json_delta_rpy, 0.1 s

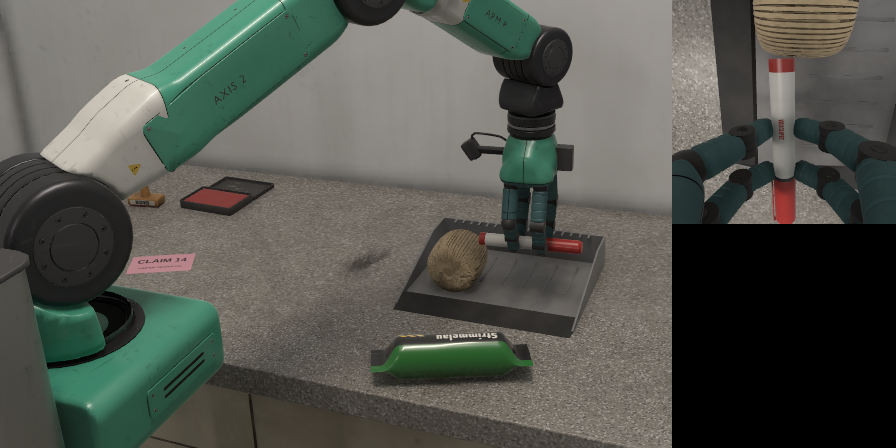R 603 -299 93, 0 0 -100, 100 5 0, 12, tips 19 -14 146, 18 14 145, -18 14 145, -18 -14 145. Camera -531 -587 637, 82 41 -40, 42 -90 -7

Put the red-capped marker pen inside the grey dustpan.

{"arm": {"position": {"x": 0.7, "y": 0.4, "z": -13.1}, "grip": 0.00}}
